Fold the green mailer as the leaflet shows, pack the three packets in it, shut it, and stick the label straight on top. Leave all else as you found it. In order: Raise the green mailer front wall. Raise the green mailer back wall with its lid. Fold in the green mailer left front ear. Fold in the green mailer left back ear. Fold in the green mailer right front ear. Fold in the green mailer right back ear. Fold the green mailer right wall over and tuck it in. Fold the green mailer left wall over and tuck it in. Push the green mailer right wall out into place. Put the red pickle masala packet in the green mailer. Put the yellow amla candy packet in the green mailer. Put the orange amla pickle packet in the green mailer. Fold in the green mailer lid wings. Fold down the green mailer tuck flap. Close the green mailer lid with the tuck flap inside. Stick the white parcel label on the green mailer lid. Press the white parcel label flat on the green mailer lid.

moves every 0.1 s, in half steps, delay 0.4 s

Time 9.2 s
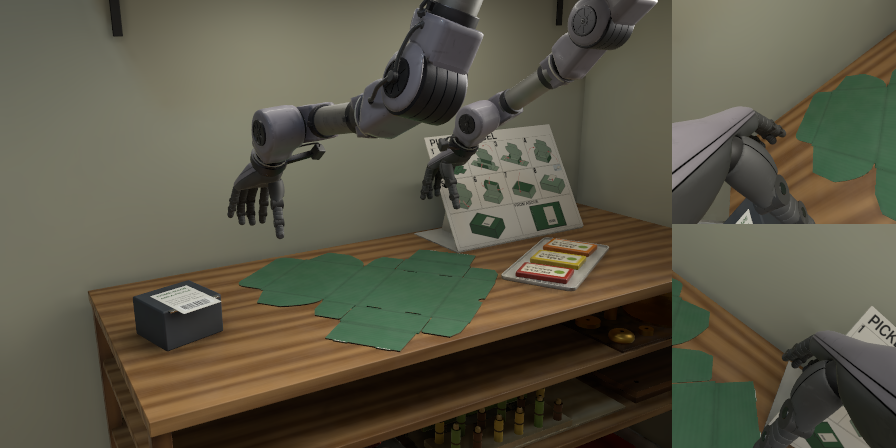C515 R562591640500600500454500589096t515488623i526605624m505606625r484606622l460602603e625494577 L468582560500600500546500411096t515512623i526395624m505394625r484394622l460398603e532513482

hold
R497500494 L517500508500506500500
R492496485 L542500522500516500500
R490496477 L568502534500524500500
R492494475 L582502542500530500500
R490492475 L589500550502532500500
R490494475 L591500549502532500500
R490496477 L591500547500534500500
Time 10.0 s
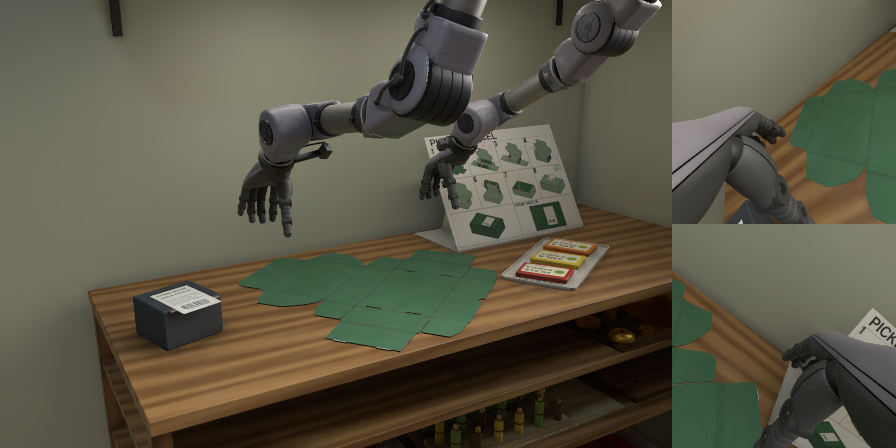C515 R560590637500600500454500589096t515488623i526605624m505606625r484606622l460602603e626498572 L476582564500600500537500407096t515512623i526395624m505394625r484394622l460398603e536514483

R490494479 L589500548500534500500
R490494477 L574500541502528500500
R490494477 L557500529502520498500
R494498482 L534500517500512498500
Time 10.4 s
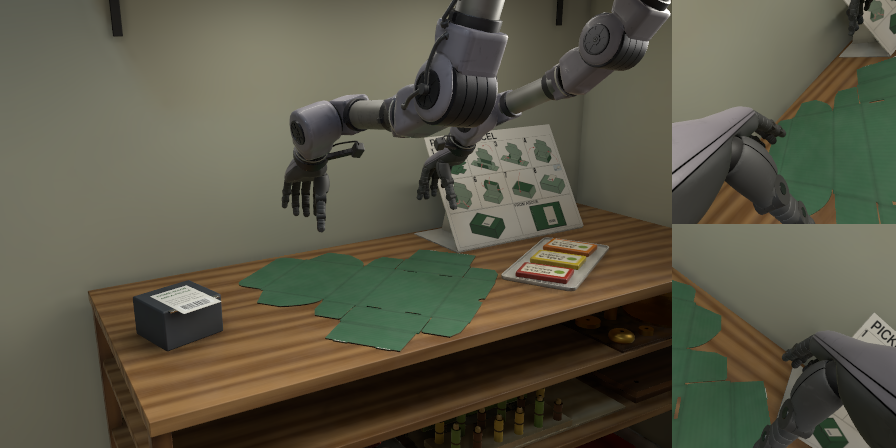C515 R558589632500600500454500589096t515488623i526605624m505606625r484606622l460602603e627503564 L495582575499600501513501401096t515512623i526395624m505394625r484394622l460398603e546516490

L513500507
hold
L500500500
hold
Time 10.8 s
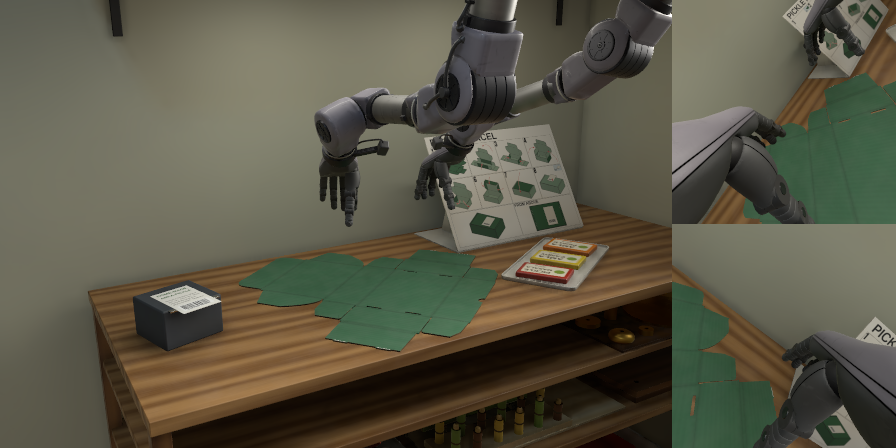C515 R557588627500600500454500589096t515488623i526605624m505606625r484606622l460602603e626505559 L508582582500600501497501400096t515512623i526395624m505394625r484394622l460398603e552516495

hold
R502500504502502500500
R507500509506506501500
R511498515509510505500
R516498521513514507500
R521496526517518506500
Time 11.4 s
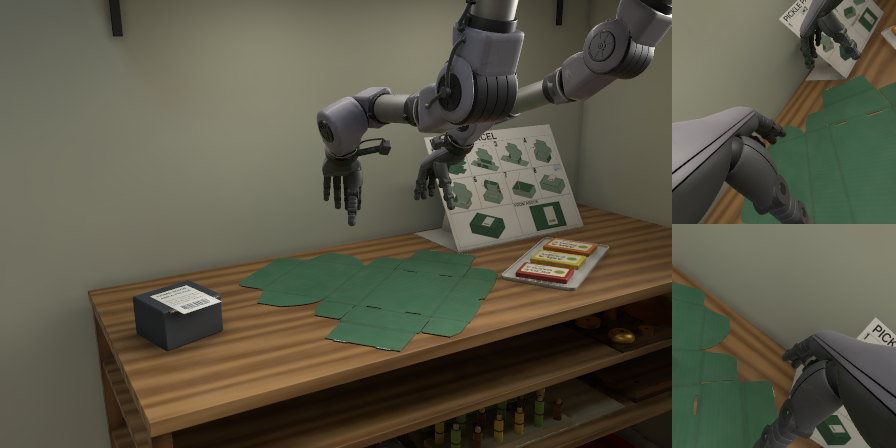C515 R556588627500600500454500589096t515488623i526605624m505606625r484606622l460602603e626505559 L508582582500600501497501400096t515512623i526395624m505394625r484394622l460398603e552516495

R523492530521518510500
R525486534523518514500
R528480536528518517500
R526472538532516521500
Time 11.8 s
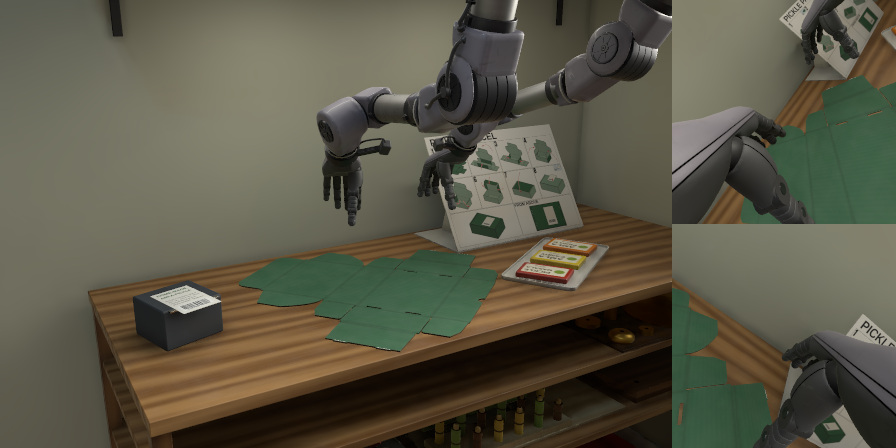C515 R559587632497600508462491592096t515488623i526605624m505606625r484606622l460602603e628507557 L508582582500600501497501400096t515512623i526395624m505394625r484394622l460398603e552516495

R524460536535510527500
R517446532539500530500
R506432524541484532500
R488420505543466530500
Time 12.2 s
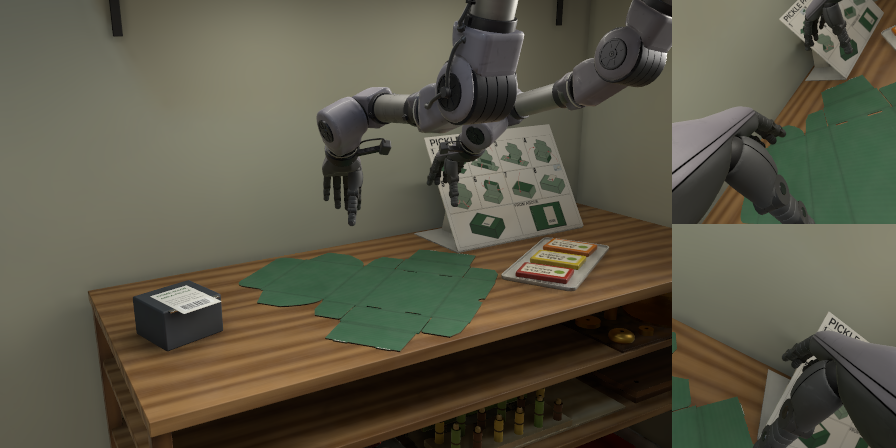C515 R564584640487595528477470593096t515488623i526605624m505606625r484606622l460602603e631510552 L508582582500600501497501400096t515512623i526395624m505394625r484394622l460398603e552516495

R476420480538452522500
R470430457533442513500
R472440438529436505500
R477456424522434498500
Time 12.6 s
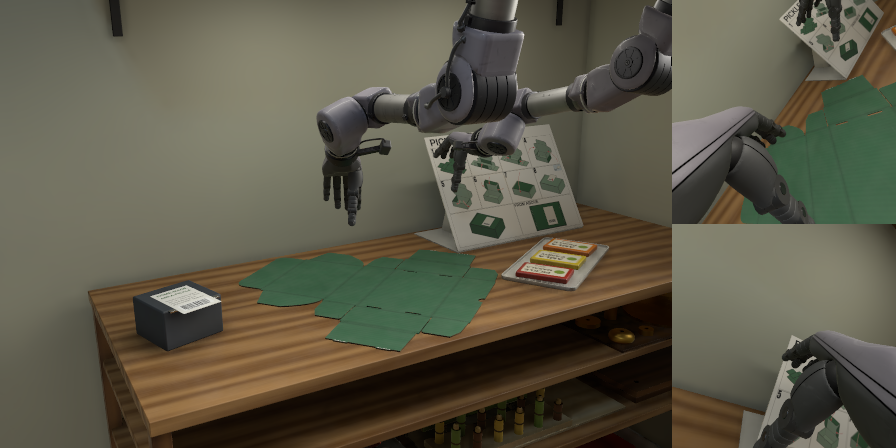C515 R565570647464578551482441578096t515488623i526605624m505606625r484606622l460602603e637513546 L508582582500600501497501400096t515512623i526395624m505394625r484394622l460398603e552516495

R488474417517438490500
R500488412515438487500
R509500411510440483500
R522508414506446479500
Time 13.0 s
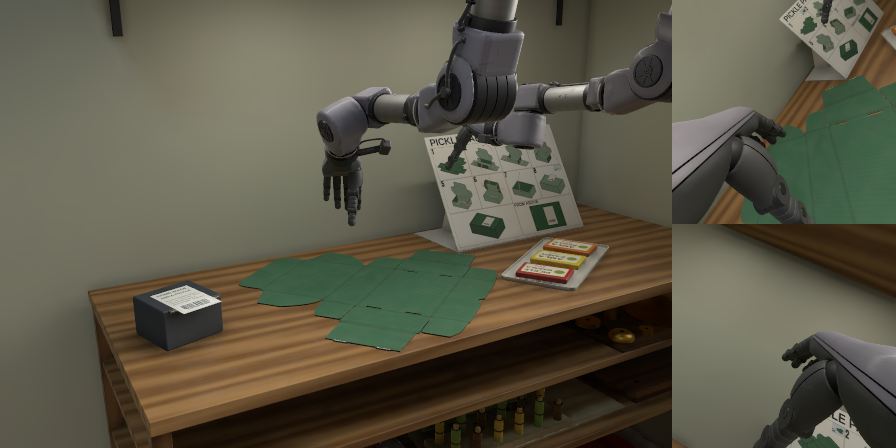C515 R558556636437563545459423549096t515488623i526605624m505606625r484606622l460602603e642516540 L508582582500600501497501400096t515512623i526395624m505394625r484394622l460398603e552516495

R531512421502452478500
R537518426498456476500
R540518438498462478500
R541516446498468478500
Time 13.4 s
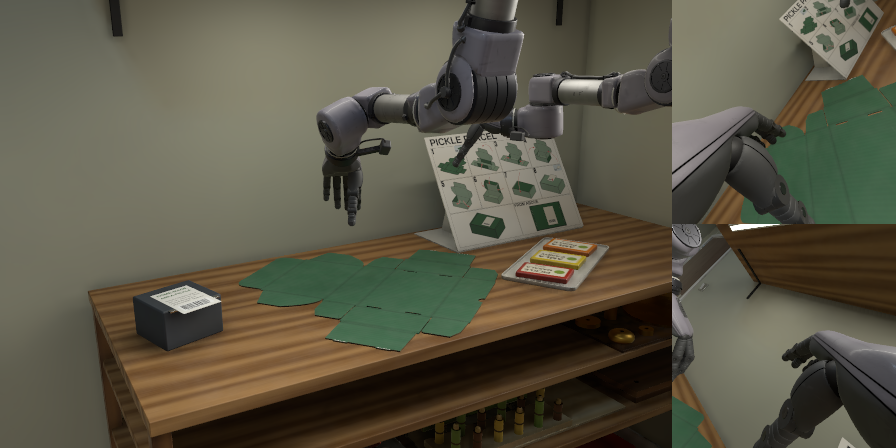C515 R559554617429568521435426518096t515488623i526605624m505606625r484606622l460602603e647517536 L508582582500600501497501400096t515512623i526395624m505394625r484394622l460398603e552516495

R538514456496474480500
R531510467496480484500
R524508478497486488500
R515506487499490494500
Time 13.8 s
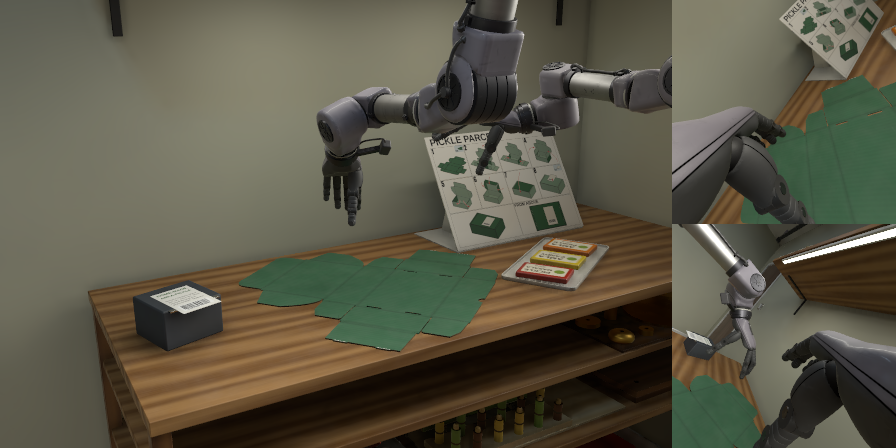C515 R568558601439579501421439496096t515488623i526605624m505606625r484606622l460602603e651518533 L508582582500600501497501400096t515512623i526395624m505394625r484394622l460398603e552516495

hold
hold
hold
hold
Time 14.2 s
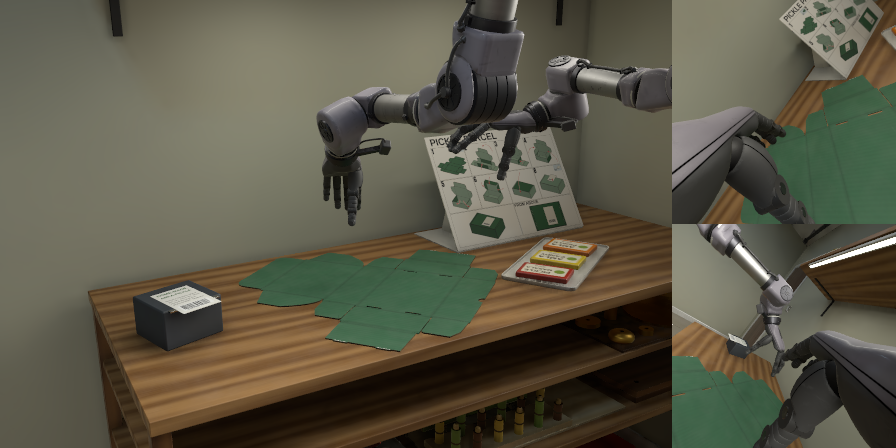C515 R575561594449585492416448487096t515488623i526605624m505606625r484606622l460602603e653518532 L508582582500600501497501400096t515512623i526395624m505394625r484394622l460398603e552516495

R500502500 L500502500
R500510500e498510498 L500510500e500510500
R500524500e498526498 L500524500e500526500
R500538498e498538500 L500540500e500538500
R500550498e498542502 L500550500e498540502
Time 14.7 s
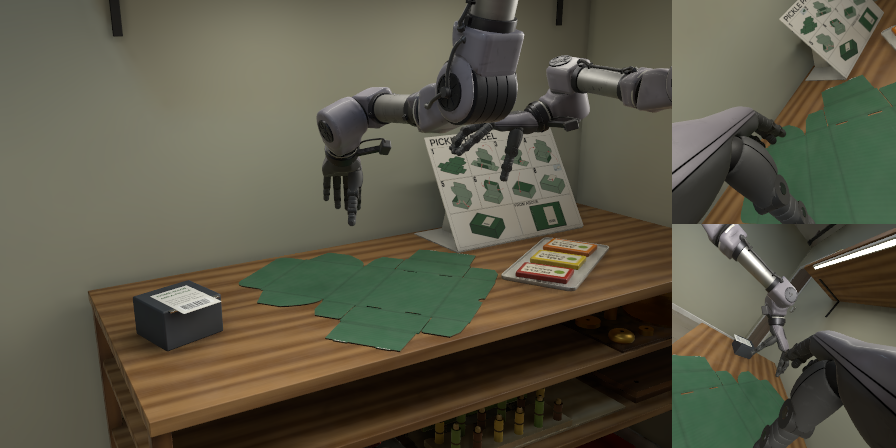C515 R575561594449586492416448485096t515488623i526605624m505606625r484606622l460602603e653518533 L508582582500600501497501400096t515512623i526395624m505394625r484394622l460398603e552516495

R500550500e500540502 L500548500e498540502
R500544502e500540502 L500546500e500540500
R500540500e500540500 L500542500e500542500
R500540500e500542500 L500540500e500542500
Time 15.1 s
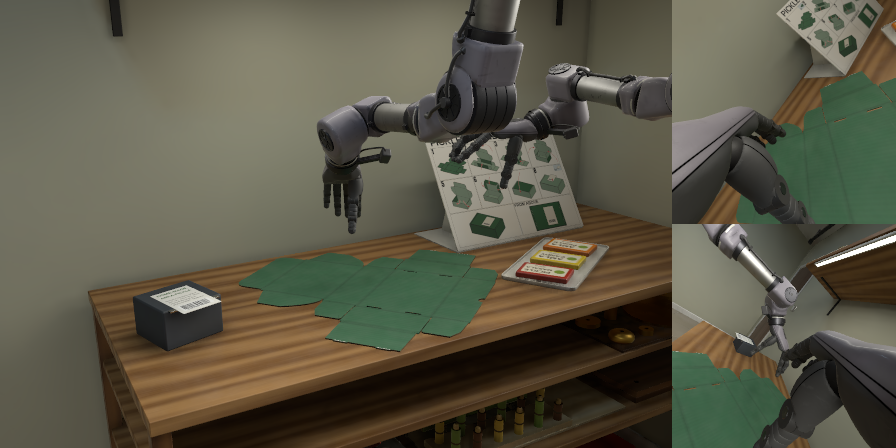C515 R575567594449586492416448485096t515488623i526605624m505606625r484606622l460602603e652525533 L508589582500600501497501400096t515512623i526395624m505394625r484394622l460398603e552523495

R500540500e500542498 L500538500e500542498
R500542500e500542500 L500542500e500542498
R500538500e500540498 L500538500e500540498
R500530500e500540498 L500530500e502542498
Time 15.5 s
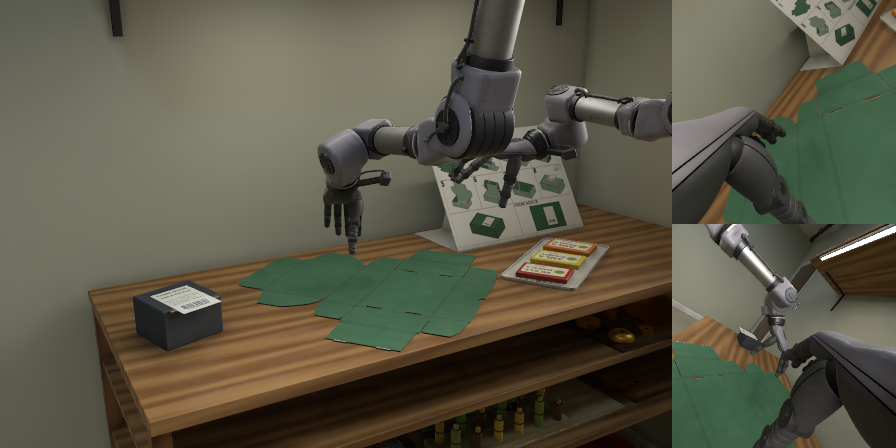C515 R575577594449586492416448485096t515488623i526605624m505606625r484606622l460602603e653534533 L508599582500600501497501400096t515512623i526395624m505394625r484394622l460398603e552532496

R500516500e500528496 L500516500e502530496
hold
hold
R500500500
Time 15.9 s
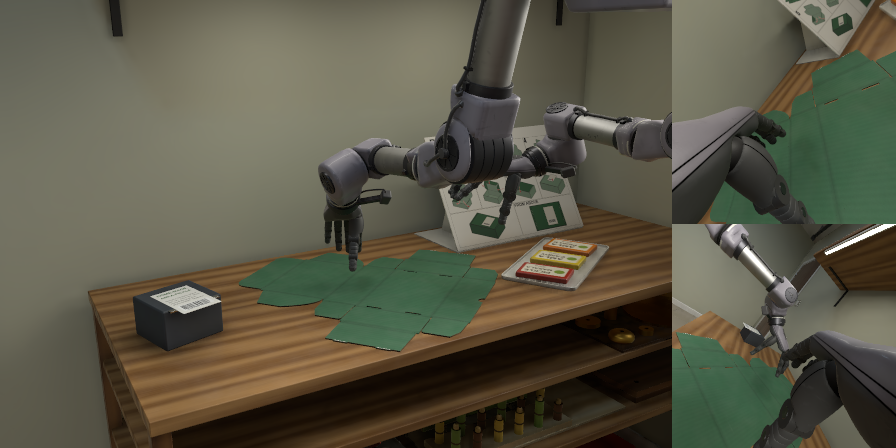C515 R575586594449586492416448485096t515488623i526605624m505606625r484606622l460602603e653543533 L508608582500600501497501400096t515512623i526395624m505394625r484394622l460398603e552541495

hold
hold
L502516498
L506538497
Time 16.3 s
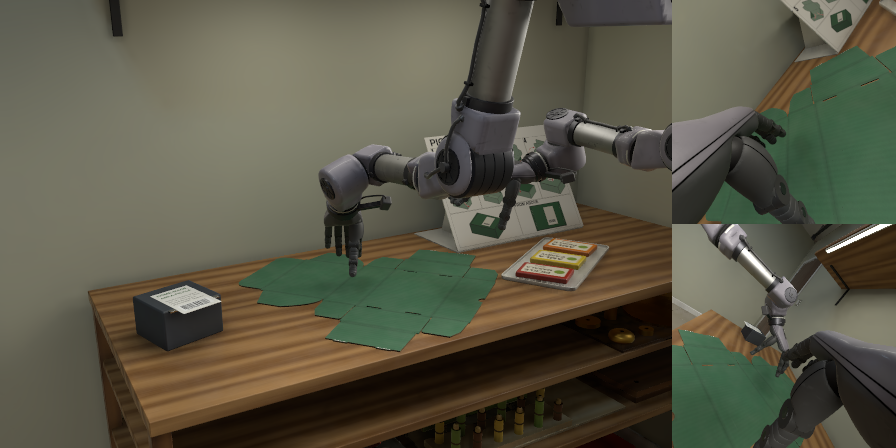C515 R575587594449586492416448485096t515488623i526605624m505606625r484606622l460602603e653544532 L508609582500600501497501400096t515512623i526395624m505394625r484394622l460398603e552542495

L508548497
L506546497
L504536498
L502526500
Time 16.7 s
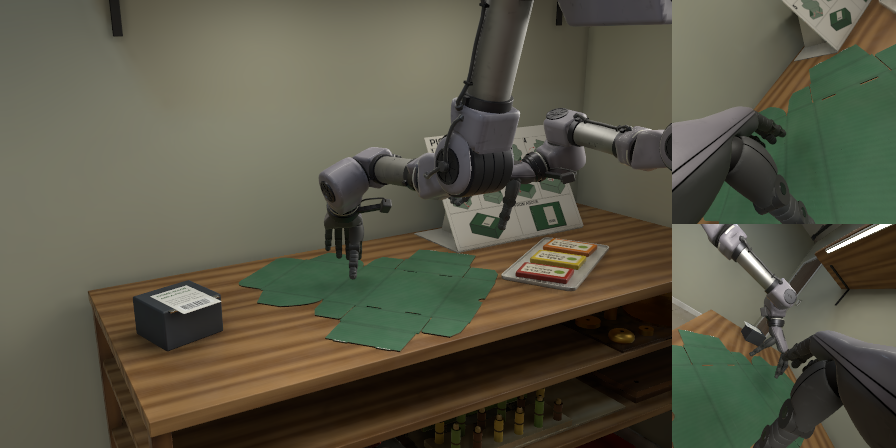C515 R575587594449586492416448485096t515488623i526605624m505606625r484606622l460602603e653544532 L509612582500600501497501400096t515512623i526395624m505394625r484394622l460398603e552542496

L500520500
L500518500
L500512500
hold
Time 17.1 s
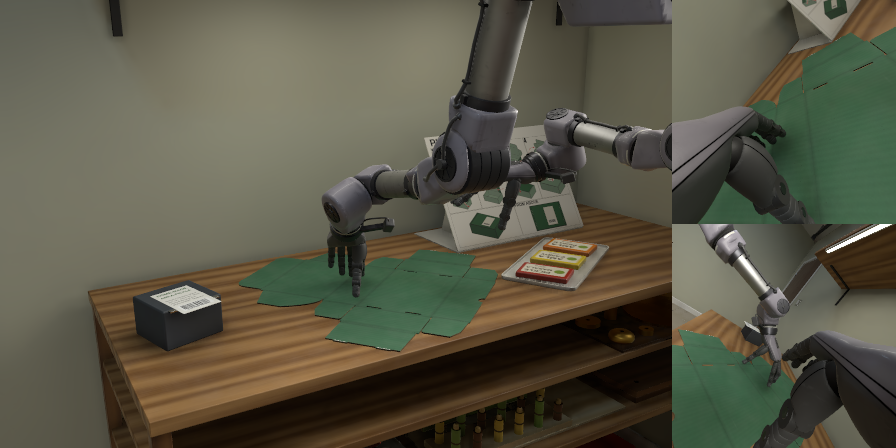C515 R575587594449586492416448485096t515488623i526605624m505606625r484606622l460602603e653544532 L510621582500600501497501400096t515512623i526395624m505394625r484394622l460398603e551541498

hold
L496508496498502500500
L491508495498504500500m500498500
L485508491498506500500
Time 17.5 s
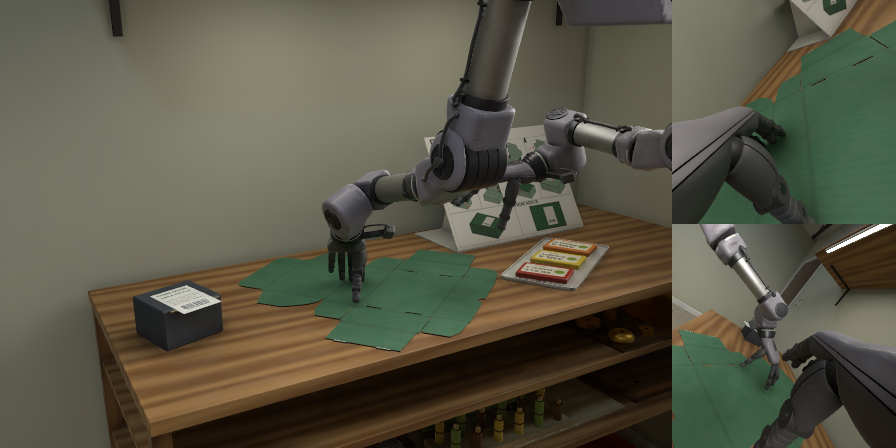C515 R575587593449586492416448485096t515488623i526605624m505606625r484606622l460602603e653544532 L510622582500600502497502400096t515512623i526395624m505395625r484394622l460398603e551541499

L481508490498506500500m500499501
L477508490498506500500
L479506490498508500500t498499500
L479506488498510500500t497499500m500503501
L479506488498510500500m500504501
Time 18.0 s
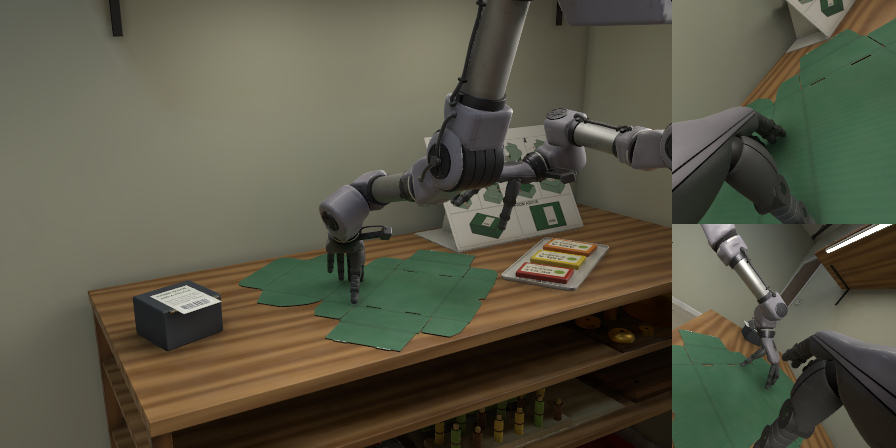C515 R576587594449586492416448485096t515488623i526605624m505606625r484606622l460602603e653544532 L508623582500600503493503400096t517513623i526395624m505392625r484394622l460398603e548541499

L479506488498510500500t497499500m500505501
L481506490498510500500m500506501
L479508488498510500500m500507501
L479508488498512500500t498499500m500507502
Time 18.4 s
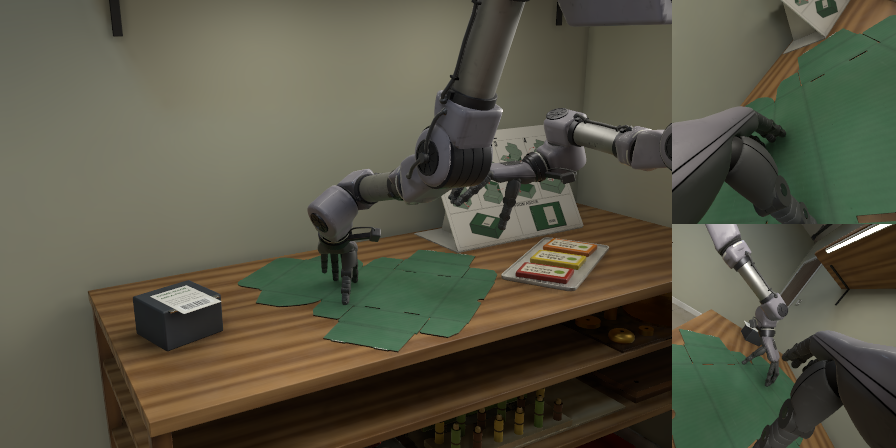C515 R576587594449586492416448485096t515488623i526605624m505606625r484606622l460602603e653544532 L504623581500600502487502401096t516513623i526395624m505390625r484394622l460398603e543540499

L479508490496514500500m500507502
L481508490496516500500m500507502
L481508490498520500500m500508502
L485508491498524500500m500509502
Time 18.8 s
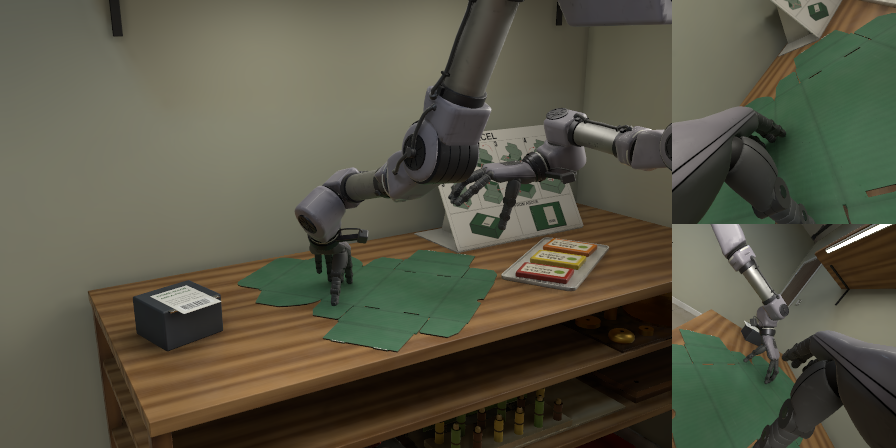C515 R575587594449586492416448485096t515488623i526605624m505606625r484606622l460602603e653544532 L500623580500600503480503402096t515512623i526395624m505391625r484394622l460398603e538538501

L491508495496528500500m500510502
L500508498496532500500
L512508499496530500500t499499500m500510502
L518508496496522500500
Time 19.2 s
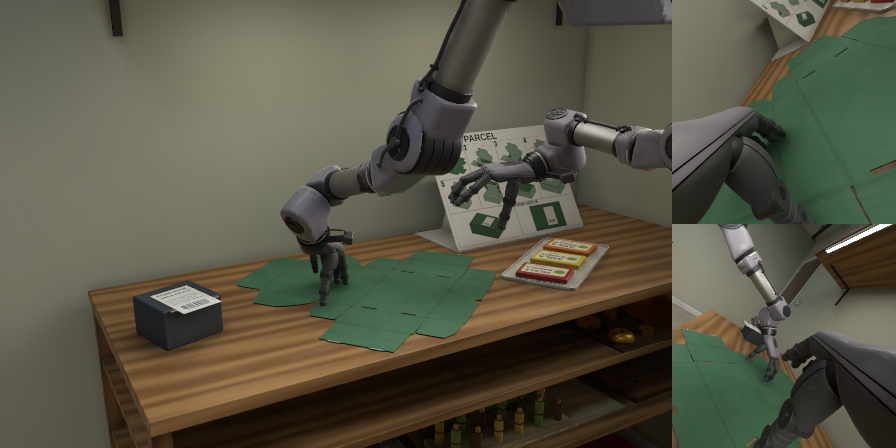C515 R575587594449586492416448485096t515488623i526605624m505606625r484606622l460602603e653544532 L496623579500600503467503406096t515512623i526395624m505391625r484394622l460398603e532534505

R504500498498500498500 L518510494496514498500t501501500m500505501
hold
R502500500500500500500 Lt501501500m500501501
Lt501500500m500499501
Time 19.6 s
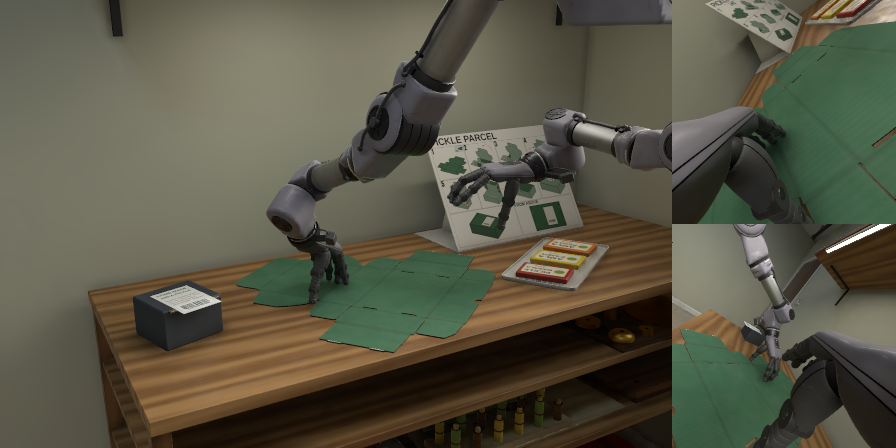C515 R575587594449585492416448485096t515488623i526605624m505606625r484606622l460602603e653544532 L496622581500600503448502414096t514511623i526395624m505397626r484394622l460398603e527528514

Lm500498501
R502502498 Lm500497500
Lm500496500
Lm500495500
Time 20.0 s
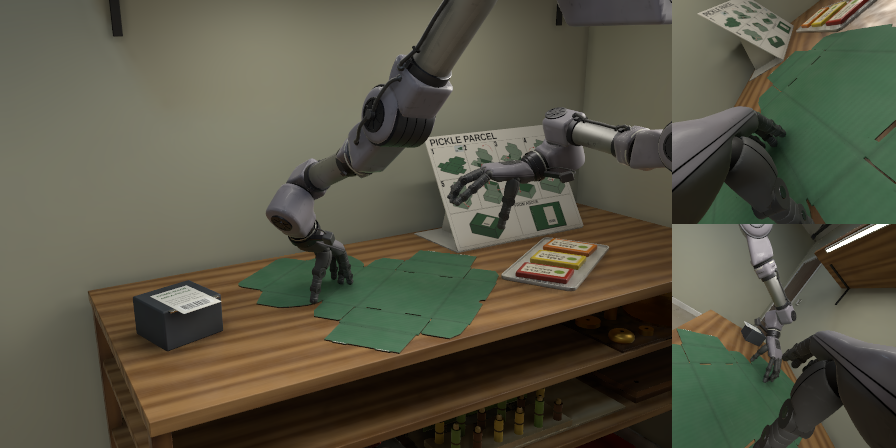C515 R575587594449586491416448485096t515488623i526605624m505606625r484606622l460602603e652544532 L496622581501600503445503416096t515512623i526395624m505399626r484394622l460398603e526527515

Lm500495500
Lm500494500
Lt501501499m500493500
Lm500493500
Lm500492500
Lt500499500m500493500
Lt500498501
Lt499499501
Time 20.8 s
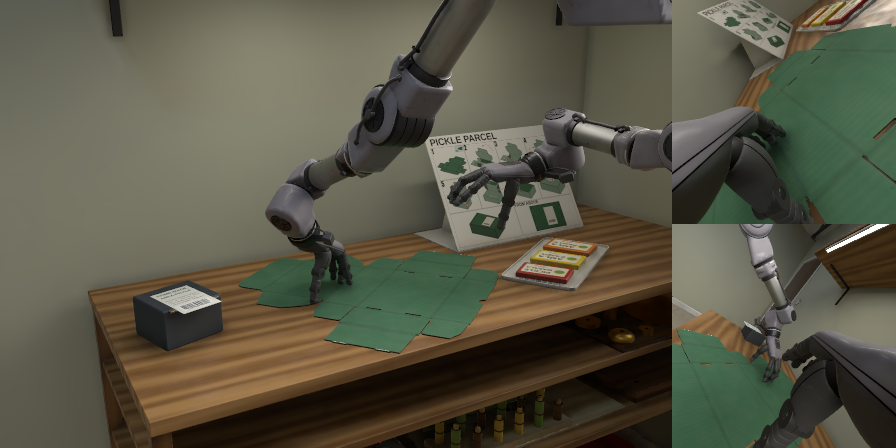C515 R575587594449586491416448486096t515488623i526605624m505606625r484606622l460602603e652544532 L496622580501600503445503416096t515512623i526395624m505397625r484394622l460398603e526527515

hold
hold
Lt499501500m500497500
hold
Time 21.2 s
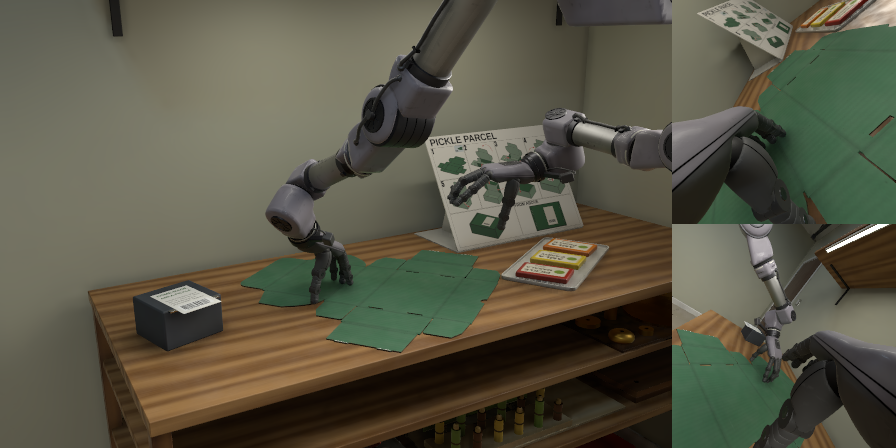C515 R575587594449586491416448486096t515488623i526605624m505606625r484606622l460602603e652544532 L496623580501600503445503416096t516511623i526395624m505392625r484394622l460398603e526527515

Lt499502499
Rt504502501i500502499 Lm500498500
Rt530521502i501510496m500507499r500502499
Rt555551491i503526485m500518496r499512496l499504498 Lt499500500
Rt554578471i504533477m500531489r498520491l498510493 Lt499499500m500498500
